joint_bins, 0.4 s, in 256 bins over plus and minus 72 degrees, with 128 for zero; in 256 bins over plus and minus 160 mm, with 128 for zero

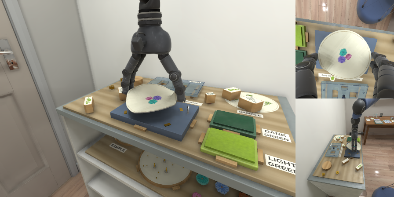R joints 126 51 -130 120 -70 14 54, 654 -337 104, 0 0 -100, -18 98 0, 152, tips 0 -90 177, 15 88 178, -15 89 178. Torso joints 609. Camera 321 -587 276, 70 57 -43, 61 -79 -5

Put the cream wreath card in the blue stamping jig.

127 128 128 128 129 127 128 255 128 128 128 128 128 128 128 128 128 128
